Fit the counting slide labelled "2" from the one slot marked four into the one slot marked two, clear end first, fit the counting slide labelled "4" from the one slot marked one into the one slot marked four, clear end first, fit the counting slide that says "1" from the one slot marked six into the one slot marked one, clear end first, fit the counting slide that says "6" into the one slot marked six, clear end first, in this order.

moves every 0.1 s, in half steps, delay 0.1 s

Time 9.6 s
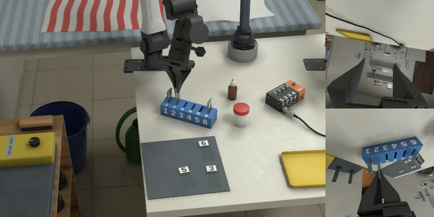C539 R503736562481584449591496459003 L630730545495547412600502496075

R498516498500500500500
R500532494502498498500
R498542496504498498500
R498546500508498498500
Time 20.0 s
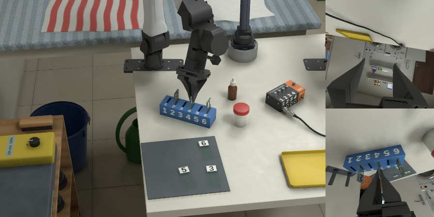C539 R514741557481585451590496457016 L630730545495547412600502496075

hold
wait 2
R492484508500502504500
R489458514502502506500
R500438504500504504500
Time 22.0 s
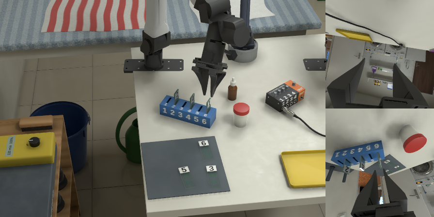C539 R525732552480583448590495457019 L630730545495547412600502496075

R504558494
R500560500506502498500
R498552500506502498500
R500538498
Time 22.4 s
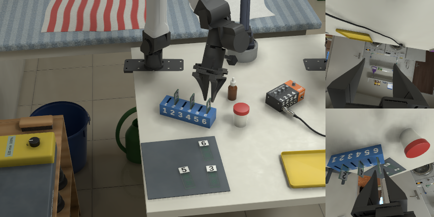C539 R525738552481583448590494457019 L630730545495547412600502496075

hold
R502518498502502498500
hold
hold
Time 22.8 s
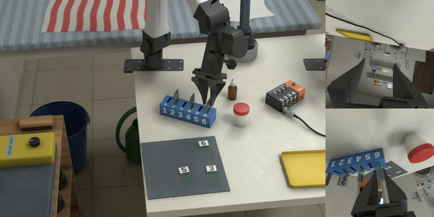C539 R525741552481584449590494456019 L630730545495547412600502496075

R500514500504502500481
hold
hold
hold
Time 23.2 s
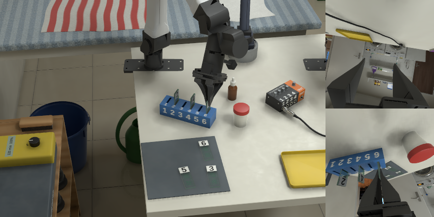C539 R525741552481584449590494456003 L630730545495547412600502496075

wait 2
R494488504504500500500
R490464508506498502500
R486446511508498504500
R484430513
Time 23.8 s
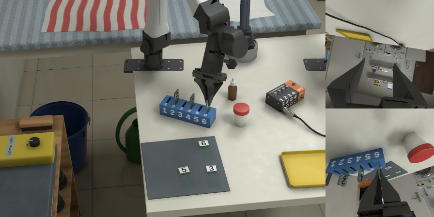C539 R525740552481584449590494456003 L630730545495547412600502496075

R485420517508498502500
R485414521510496500500
R489402518508496496500
R487398515506494490500
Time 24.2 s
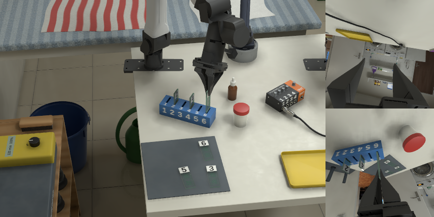C539 R525732552480585451590496457003 L630730545495547412600502496075

R461422526506490488500
R427456541508486488500
R400482558512486488500
R389500568514486487500
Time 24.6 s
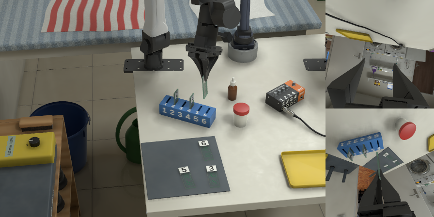C539 R521719552486585450590490458003 L630730545495547412600502496075

R396508566513486485500
R412514557513486481500
R439538536515490477500
R467564515517494475500
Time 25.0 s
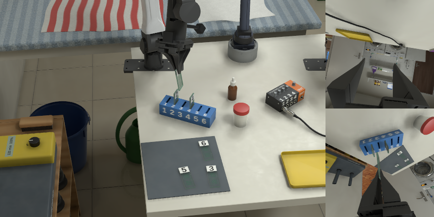C539 R501719562491589455589487457003 L630730545495547412600502496075

R488572504517494479500
R500562502513494483500
R506540498
hold
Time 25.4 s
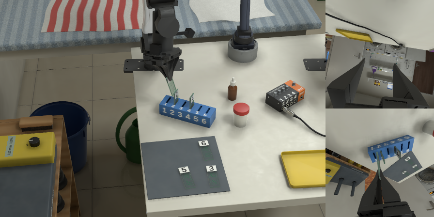C539 R497729565498593464588485455003 L630730545495547412600502496075

R506510494500496494500
hold
hold
hold
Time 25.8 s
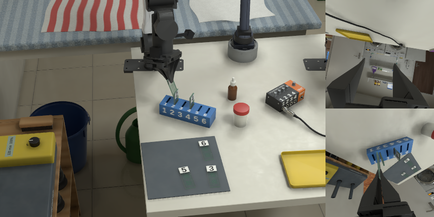C539 R498730564501593464588483456003 L630730545495547412600502496075

R484514493500506500500
R468520489500512502500
R466526493500514504500
R474528499502510504500
R484522501
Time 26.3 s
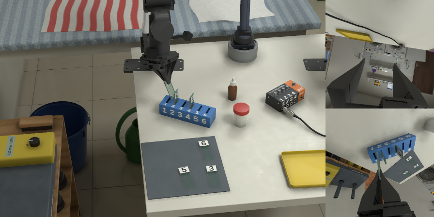C539 R495731564499593464586483452003 L630730545495547412600502496075

R488516498502504502500
R486510495
R484510495500506502500
R482510497500506502500
